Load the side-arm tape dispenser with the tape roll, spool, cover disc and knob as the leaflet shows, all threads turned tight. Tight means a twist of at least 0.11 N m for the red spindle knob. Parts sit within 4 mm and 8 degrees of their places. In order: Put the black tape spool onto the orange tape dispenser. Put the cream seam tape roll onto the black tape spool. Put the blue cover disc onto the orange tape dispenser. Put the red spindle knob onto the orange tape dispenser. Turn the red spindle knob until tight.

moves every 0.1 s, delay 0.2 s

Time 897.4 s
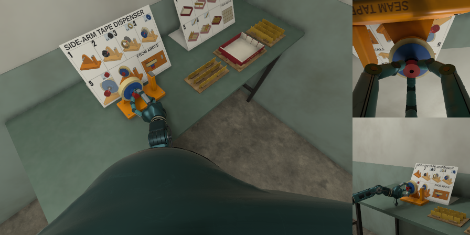C562 R459651358436499577442436450026t500479651i519511652m482511652e499648240

R500500499464499541500
R500500499465499541500
R500500500465499541500
R500500499464500541500
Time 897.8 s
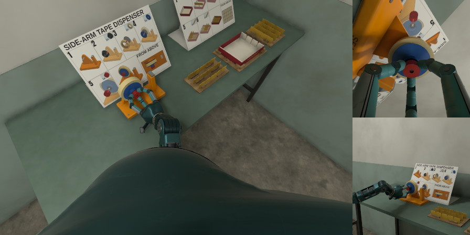C562 R459651358436500577495400496026t500479651i519511652m482510652e497648247

R500499499464500541500
R500499500465499541500
R500499500466499541500
R501499500466500541500
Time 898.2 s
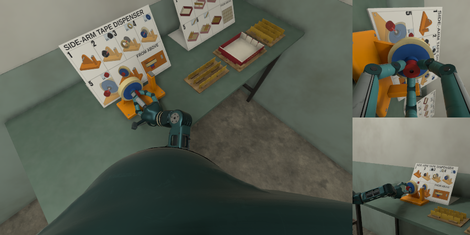C562 R459651358436501577552427544026t500479651i519511652m482510652e498647255

R501499500466500541500
R501499500466500541500
R501499500465500541500
R501499500466500539500
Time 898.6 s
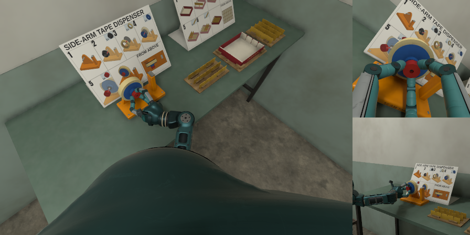C562 R459651358435500576576498565026t500479651i519511652m482510652e500647260

R501499500471501534500m528486482
R501499500478501527500m528486482
R501500500488501515500m528486482
R501500500496500505500m528486482
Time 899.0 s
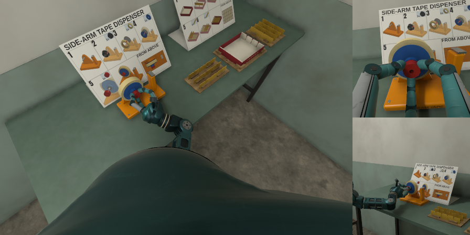C562 R459651358435501576559564550026t500479651i519511652m482510652e499647259

Rm528486482
Rm528486482
Rt500515493i478488487m522489488
R501500500500501500500t500505498i492495497m508496497
R501500500499501501500t500499500i501500500m499500500
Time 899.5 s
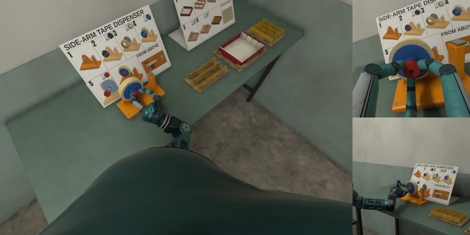C562 R459651358435500576552573545026t500479651i519511652m482510652e499647258

R501499500499500502500t500499500
R501499501500500500500t500499500i501501500m499501500
R501500501508500491500t500498499i501501499m499501499
R500500500517501480500t500497499i503502499m498501499
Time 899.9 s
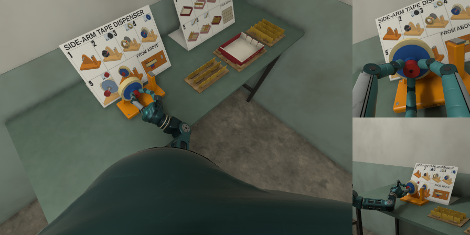C562 R459651358435500576551575543030t500477652i520512652m480512652e499647258

R500499500526500469500m498501500
R500500500532500462500t500499500i502501500m498501500
R500500500535500460500t500499501i502501501m498501500
R500500500535499460500t500498501m498501500
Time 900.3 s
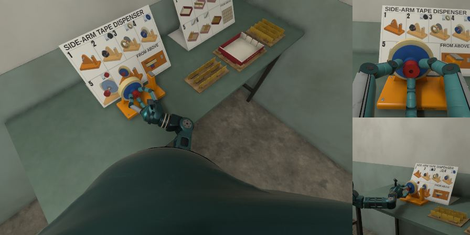C562 R459650358436500576571537560036t500474651i523513651m478513652e499647259

R500500500534500459500t500498501
R500500500534500459500
R500500500534500459500
R500500500534500460500
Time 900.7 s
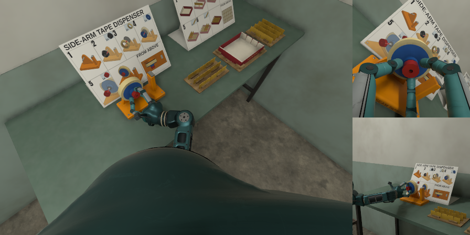C562 R459651358435499576570459559039t500472652i524514652m476514652e499647259

R500500500534500460500
R500501500534501459500
R500500500535501459500
R500500499535501460500
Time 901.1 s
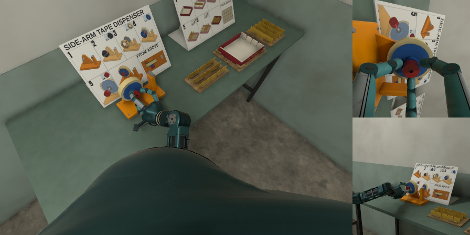C562 R459650358435500576527406522040t500472652i524514652m476514652e498647254

R500500499534501460500
R500501500534501460500
R501501500535501459500
R501501500534501461500
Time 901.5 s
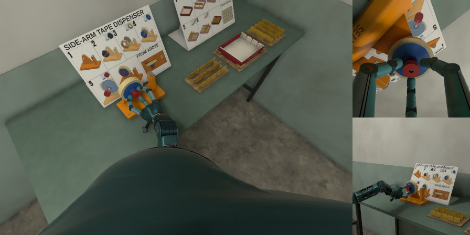C562 R459650358435500576467410472040t500472652i524514652m476514652e497648246

R500500500529501467500
R499500499522500474500t500502500i498499500m501499500
R499500499513500485500t500504500i496498500m503498500
R500501500506500494500
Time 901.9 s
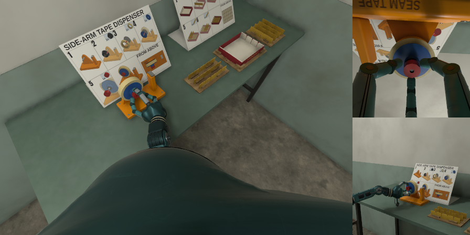C562 R459651358435500576430460441040t500472652i524514652m476514652e499648240

R501501501503501497500t500504500i496498500m503498500
R501500501502501498500t500499500i496498500m503498500
R500500500502500498500i499499500m503498500
R501500500500500500500i501500500m503498501
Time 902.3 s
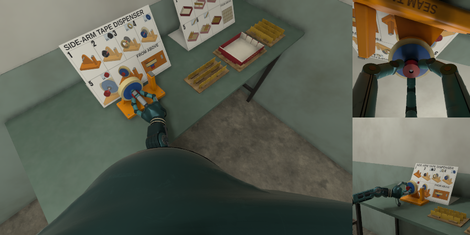C562 R459651358435500576426474438032t500476652i521512652m479512652e499648239

R501500501492500509500t500503499i495497498m503498499
R501500501483501520500t500510497i487492494m511494495
R501500501474501530500t500517493i478487488m520489488
R500500500468500537500t500520490i471484481m526485482
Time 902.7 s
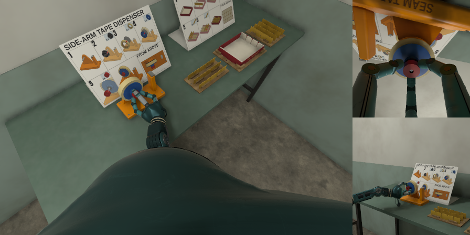C562 R459651358435500576429464440030t500476652i520512653m481511653e499648239

R500500500466499540500t500519490i471483480m528484481
R501500500465499541500i472484482
R501499500465499541500i472484482
R501499500465499540500
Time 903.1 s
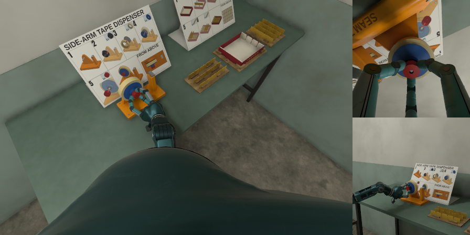C562 R459651358436500577464412470026t500479651i519511652m481511652e498648243

R501499500465499540500
R501499500465500541500
R501500500465500541500
R501500500465500541500
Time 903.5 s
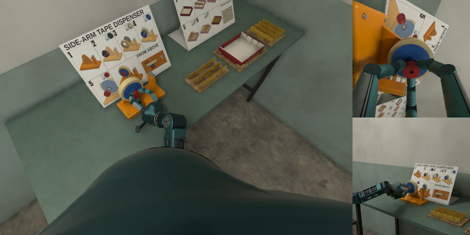C562 R459651358435500576523405520026t500479651i518511652m482511652e498648252

R501500500465500541500
R501500500465499541500
R501500500465499541500
R501500500465500540500
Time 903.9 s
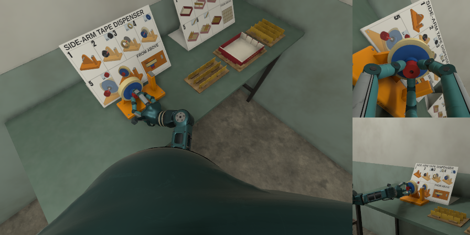C562 R459651358436500577569455558026t500479650i518511652m481511652e499647258

R501500500466500540500
R501500500467500539500i471485482m527485482
R501500500471500534500i471485482m527485482
R500501499477500527500i472486482m528485482
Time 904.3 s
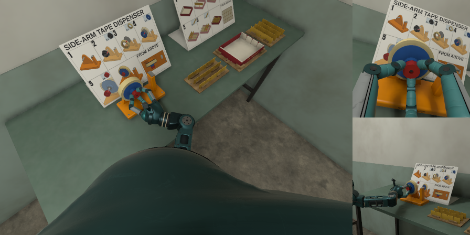C562 R459650358435500576572532561026t500479650i518511652m481511652e500647260

R499499498485500518500t500521490i474487483m526486483
R499498498491500511500i476488484
Ri476488485m525486484
R499498498t500523489i475487484
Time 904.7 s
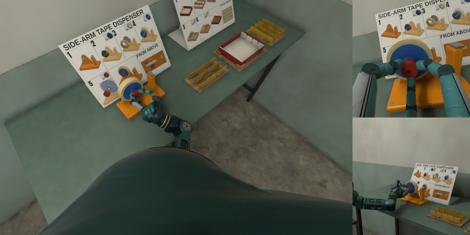C562 R459651358435501576556569547026t500475652i516509651m483510651e499647259

Ri473486483
hold
hold
hold
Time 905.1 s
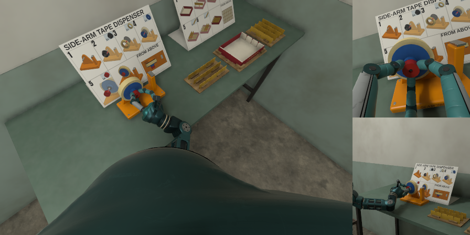C562 R459651358435500576554571546026t500477651i518510652m482510651e499647258

R501498499
R501497499
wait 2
R501497499500500501500t500511495i485492493m513492493
R501497499501500500500t500499500i499500500m501500500
Ri501500500m499500500
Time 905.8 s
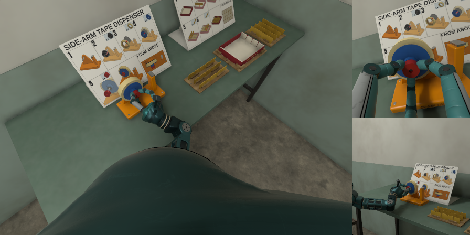C562 R459651358435501576554571545026t500478651i518510652m482510651e499647258

R501498499t500498500i501501500
R501499498t500498500i502501500m500500499
R503500495t500497500i502501500
R509501489t500492500i508505500m494503499
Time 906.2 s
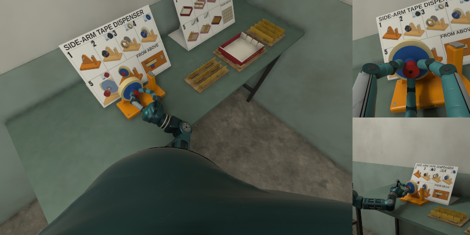C562 R459650358435500576554570546032t500476651i520511652m478513653e499647258

R515501482t500493501m493504499
R521501475i507504500m493504500
R524501472m497502501
R522500474
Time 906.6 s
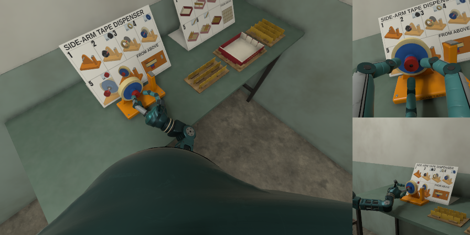C562 R464650352435500576554570546046t500468652i526515652m473516652e499647254

R517500480t500499500
R509500489
R503500497
hold
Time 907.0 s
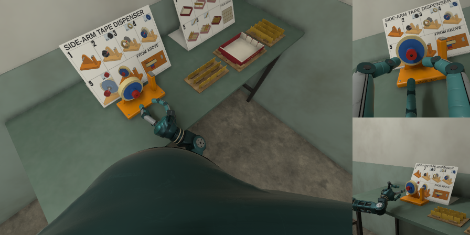C562 R472650342435500576554571546050t500467652i529517652m471517653e497648246

hold
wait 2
R500501500
R500502501
hold
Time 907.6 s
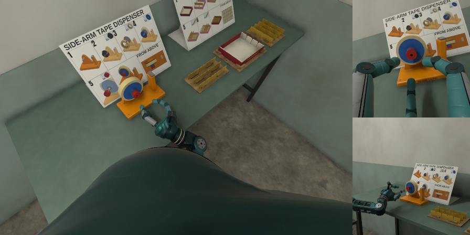C562 R473650342435500576554571546050t500467652i529517652m471517653e497648245

hold
hold
hold
hold
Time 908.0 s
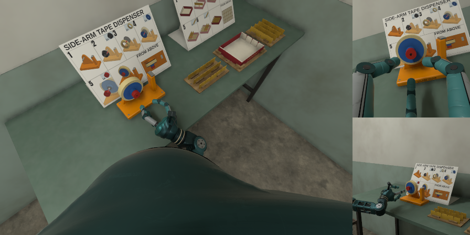C562 R473651342435500576554571546050t500467652i529517652m471517653e497648246

hold
hold
hold
hold
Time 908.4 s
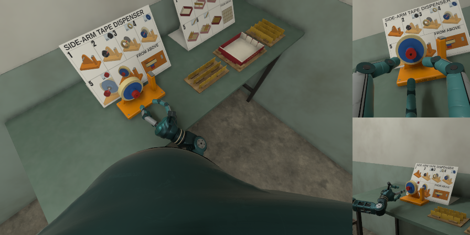C562 R473651342435500576554571546050t500467652i529517652m471517653e497648246

hold
hold
hold
hold
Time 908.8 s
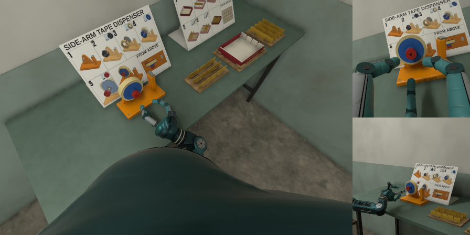C562 R473651342435500576554571546050t500467652i529517652m471517653e497648246

done
